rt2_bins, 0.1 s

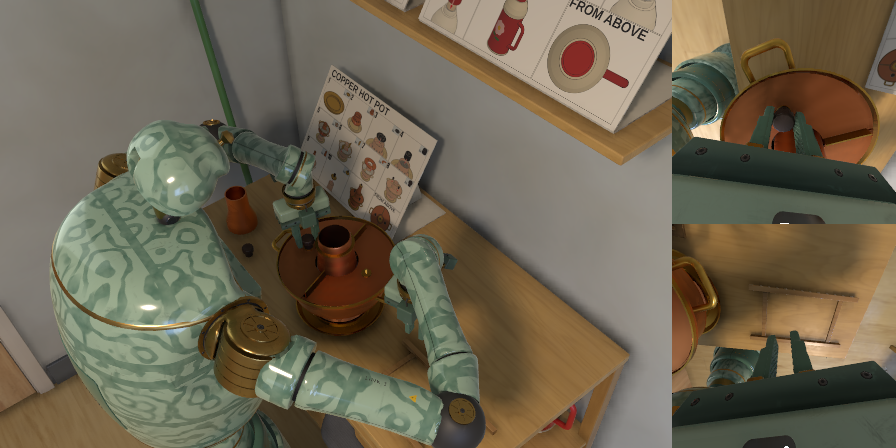R 404 -229 189, 1 0 -100, 34 -94 0, 19. L 377 112 179, 1 -2 -100, 98 -22 1, 28. Base. Camera -120 -834 1309, 36 60 -72, 81 -58 -7

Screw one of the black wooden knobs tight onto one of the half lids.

0 128 128 128 128 128 128 212 128 128 128 126 128 121 208 128 128 128
